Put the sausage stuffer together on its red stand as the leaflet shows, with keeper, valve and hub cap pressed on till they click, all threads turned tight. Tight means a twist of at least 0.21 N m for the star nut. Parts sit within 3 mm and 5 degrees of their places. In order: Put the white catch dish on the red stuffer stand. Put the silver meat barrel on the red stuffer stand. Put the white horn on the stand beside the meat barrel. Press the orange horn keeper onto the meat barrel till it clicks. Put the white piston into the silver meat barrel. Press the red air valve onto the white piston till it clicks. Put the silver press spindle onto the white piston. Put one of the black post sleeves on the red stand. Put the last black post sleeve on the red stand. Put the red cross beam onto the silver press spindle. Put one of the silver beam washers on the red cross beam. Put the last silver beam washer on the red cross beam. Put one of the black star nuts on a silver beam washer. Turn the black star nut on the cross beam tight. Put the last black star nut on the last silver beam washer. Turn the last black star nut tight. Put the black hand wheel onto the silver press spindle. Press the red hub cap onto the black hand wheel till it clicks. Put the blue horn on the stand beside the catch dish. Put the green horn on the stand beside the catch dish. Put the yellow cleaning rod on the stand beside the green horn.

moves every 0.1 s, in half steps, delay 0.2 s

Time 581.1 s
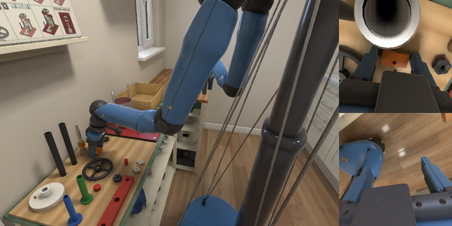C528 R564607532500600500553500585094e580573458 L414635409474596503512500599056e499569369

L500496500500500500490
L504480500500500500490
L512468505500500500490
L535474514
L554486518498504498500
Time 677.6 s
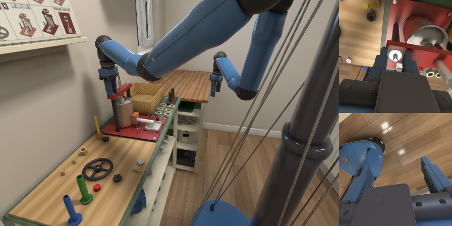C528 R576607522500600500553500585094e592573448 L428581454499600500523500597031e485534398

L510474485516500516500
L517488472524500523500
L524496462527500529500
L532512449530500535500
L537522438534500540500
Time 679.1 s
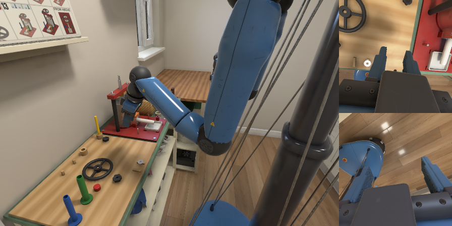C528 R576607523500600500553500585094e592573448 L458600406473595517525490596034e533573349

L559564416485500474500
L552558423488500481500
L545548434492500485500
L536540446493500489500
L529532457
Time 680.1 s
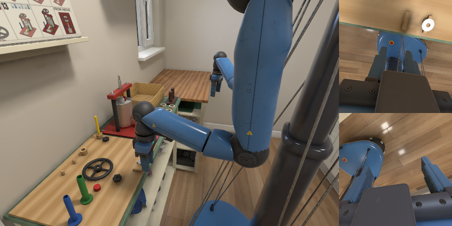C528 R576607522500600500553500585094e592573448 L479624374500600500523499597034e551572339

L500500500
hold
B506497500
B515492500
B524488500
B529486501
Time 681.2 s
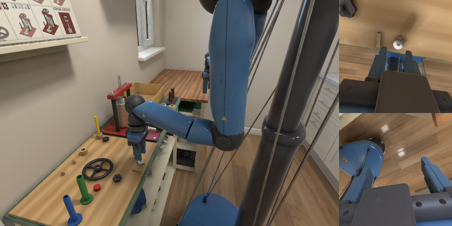C528 R565607540500600500553500585094e583573463 L469624391500600500523500597034e542572354

hold
hold
hold
hold
L497514508
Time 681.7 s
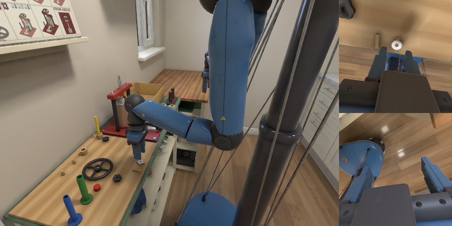C528 R566606539500600500553500585094e581573465 L469624390500600500523500597034e540572356

L499528506
L502536502
L502538498
L500532498
L500524500
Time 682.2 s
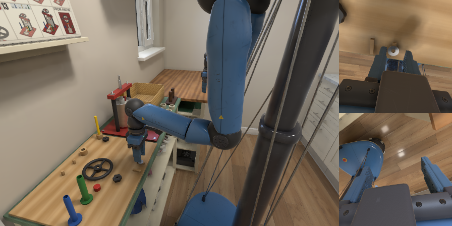C528 R565607540500600500553500585094e581573466 L469631392500600500523500597034e540572357

L498512502
L500504500
hold
L502500498500500500466
hold
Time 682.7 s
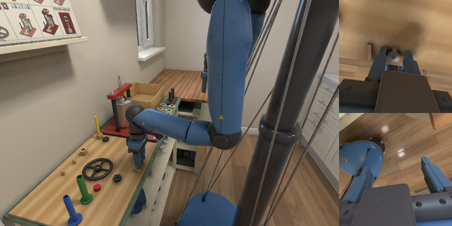C528 R565607540500600500553500585094e581573466 L468635392500600500523500597034e540572357

L500498500
hold
hold
hold
L500482504502500502500
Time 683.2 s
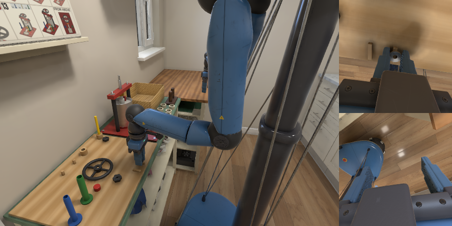C528 R565607540500600500553500585094e581573466 L469635392500600500523500597023e540572356

L497462512504500504500
L492450533505500509500
L486446555507500513500
L480440576512500515500
L476436592516500516500
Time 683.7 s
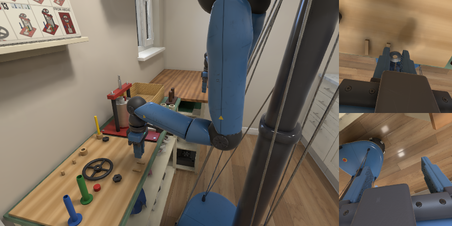C528 R565607540500600500553500585094e581573466 L467626397495600503523498597023e540572356

L475436602520500516500
L475436606523500514500
L475434606523500512500
L475436606521502508500
L475438606517502506500
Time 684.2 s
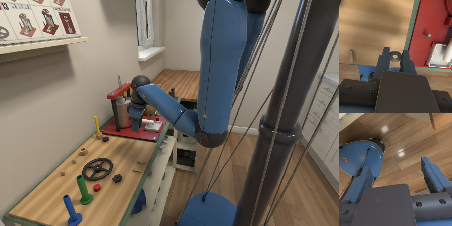C528 R565607540500600500553500585094e581573466 L461609424480596519524486596023e531573360

L475440604514502503500
L473440602
L471440602502500496500
L471442602497500492500
L471444600491500489500
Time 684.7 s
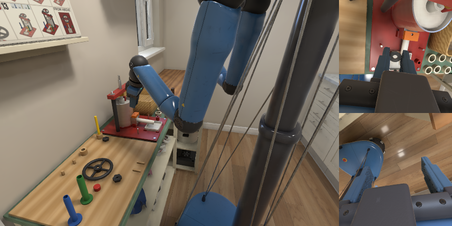C528 R565607540500600500553500585094e581573466 L454592452477593530525476594023e516572376

L470446597485500488500
L468448595479500486500
L469454587477500486500
L470460577479502486500
L471468565481502486500
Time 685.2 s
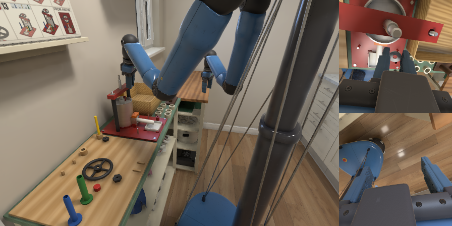C528 R565607540500600500553500585094e581573466 L445578479489598517523486596023e496556407

L472474553483500488500
L476484538487500493500
L481494524492500495500
L491500513496500498500
hold
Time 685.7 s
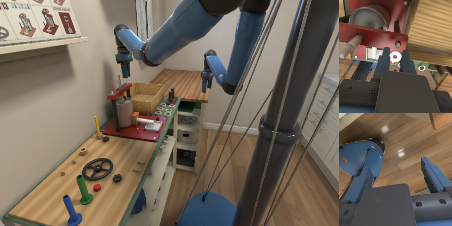C528 R565607540500600500553500585094e581573466 L438571494499600501523500597023e483528428

hold
L500500498
hold
hold
L500502500
L500506500
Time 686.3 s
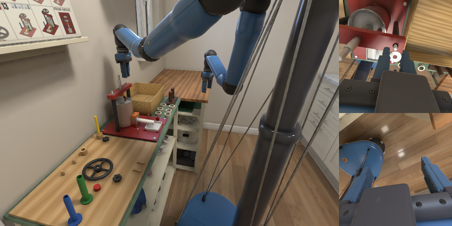C528 R565607540500600500553500585094e581573466 L437571495500600500523500597023e482524430

L502510498500500498500
L502510498
L500510500
L500510500
L500510500
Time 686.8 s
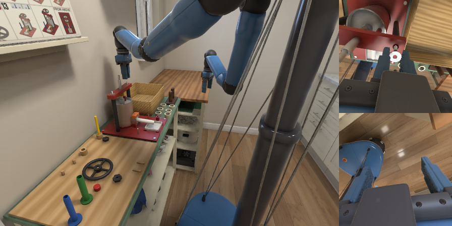C528 R565607540500600500553500585094e581573466 L437573495501600500523500597023e481524430

L500512500
L500510500
L500510500
L500510498
L500510498
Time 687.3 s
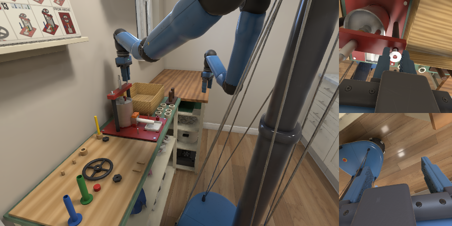C528 R565607540500600500553500585094e581573466 L437576496501600500523500597023e482524430

L500510500
L500512500
L500512500
L500510500
L500510500
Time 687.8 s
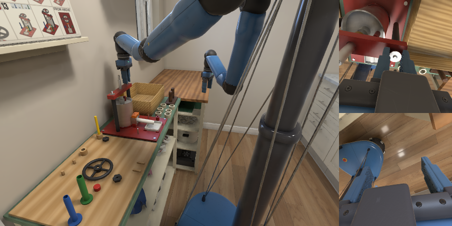C528 R565607540500600500553500585094e581573466 L437579495501600500523500597023e482525430

L500508500
hold
hold
L502500498
L502498498
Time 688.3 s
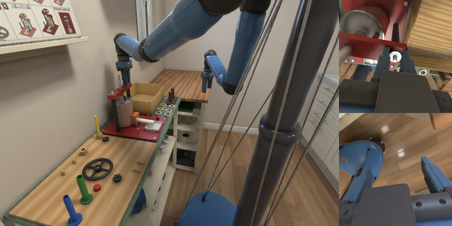C528 R565607540500600500553500585094e581573466 L437581495501600500523500597023e482525430

hold
hold
L500500500
L500502500
hold
hold
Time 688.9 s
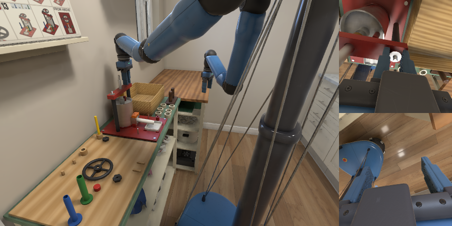C528 R565607540500600500553500585094e581573466 L437581495501600500523500597023e482525429

L500500500
L500498500
hold
hold
L502500500
L502502500
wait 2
L500500498
